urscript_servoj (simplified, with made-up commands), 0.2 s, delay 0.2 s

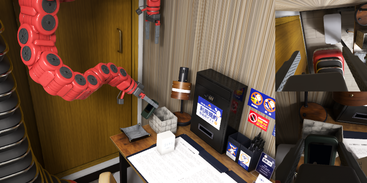R joints -23 -6 24 29 4 -22 51, 555 -200 156, 70 -17 -69, -8 -98 16, 61. L joints 11 31 -15 2 2 -34 19, 706 51 386, 0 0 -100, 0 -100 0, 80. Torso joints 845. Camera -80 -1145 810, 45 77 -46, 87 -50 1
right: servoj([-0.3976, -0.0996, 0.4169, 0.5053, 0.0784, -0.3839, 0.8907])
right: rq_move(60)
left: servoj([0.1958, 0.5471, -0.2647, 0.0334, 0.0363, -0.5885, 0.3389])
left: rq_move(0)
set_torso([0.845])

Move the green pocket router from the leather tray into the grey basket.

right: servoj([-0.4638, -0.1115, 0.3108, 0.4504, -0.5448, -0.2586, 1.1734])
right: rq_move(96)
